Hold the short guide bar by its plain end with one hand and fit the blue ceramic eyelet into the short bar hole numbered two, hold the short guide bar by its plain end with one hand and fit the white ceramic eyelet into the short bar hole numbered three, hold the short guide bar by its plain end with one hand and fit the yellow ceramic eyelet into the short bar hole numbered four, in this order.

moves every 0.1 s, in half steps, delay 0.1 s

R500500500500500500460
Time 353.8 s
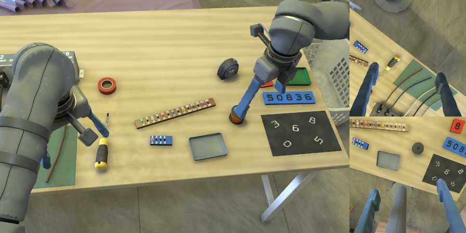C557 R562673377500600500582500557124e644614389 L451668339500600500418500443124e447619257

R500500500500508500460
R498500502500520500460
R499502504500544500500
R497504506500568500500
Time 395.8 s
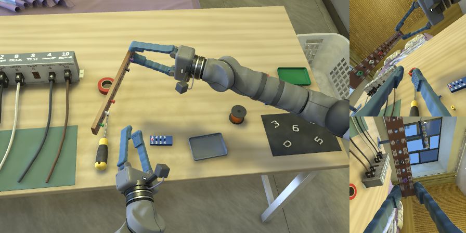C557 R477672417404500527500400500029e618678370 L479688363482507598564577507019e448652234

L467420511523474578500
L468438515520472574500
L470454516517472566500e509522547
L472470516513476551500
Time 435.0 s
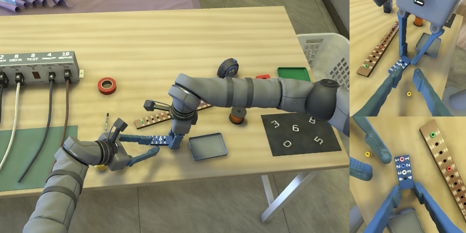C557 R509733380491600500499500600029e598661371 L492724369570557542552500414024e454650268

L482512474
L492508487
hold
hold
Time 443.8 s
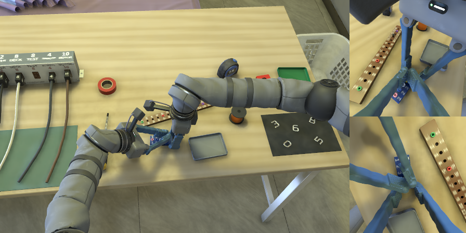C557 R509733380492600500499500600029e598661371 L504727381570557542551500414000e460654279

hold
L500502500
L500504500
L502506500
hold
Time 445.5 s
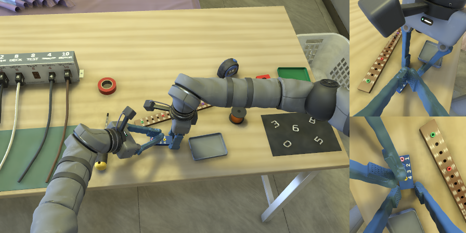C557 R509733380491600500499500600040e598661371 L497719377570557542552500414000e455648273

R500500500 L438430460500500500532e474452457
R500498500 L453448470
R502494500 L471468482
R504486501
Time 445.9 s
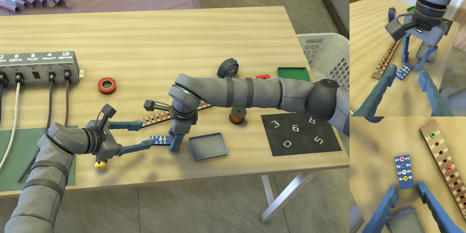C557 R509733380491600500499500600043e598661371 L487708371570557543552501415049e451641265

R508472501
R512456500500500500518
R518434499
R524418501
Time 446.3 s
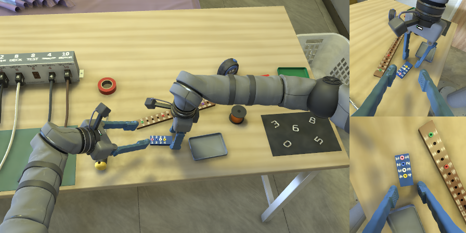C557 R510729380491600500499499600043e599660373 L485706370570557543552500414049e450639264

R528406500
R530406500
R524420501
R518440499
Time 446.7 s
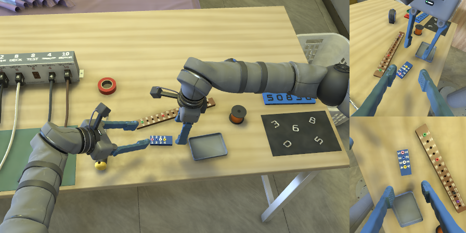C557 R514715380491600501499499600061e604653378 L485706370570557543552500414049e450639264

R512464500
hold
hold
hold
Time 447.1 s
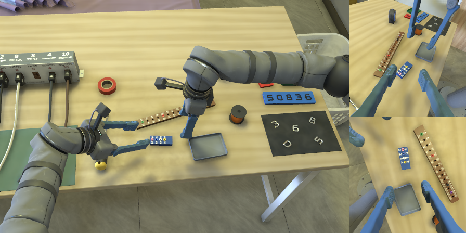C557 R517708380491600500499499600061e606649380 L485706370570557543552500414049e450639264

hold
R500500500
hold
hold
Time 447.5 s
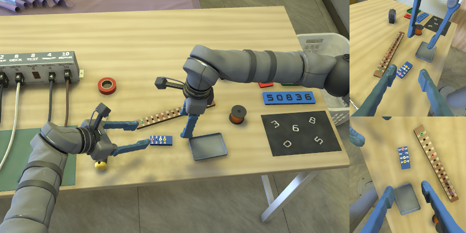C557 R517708380491600500499500600061e606648380 L485706370570557543552500414049e450639264

hold
hold
hold
hold
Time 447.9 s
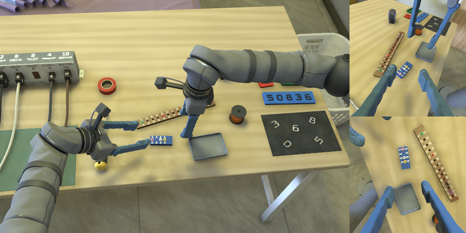C557 R517708380491600500499500600061e606648380 L485706370570557543552500414049e450639264

done
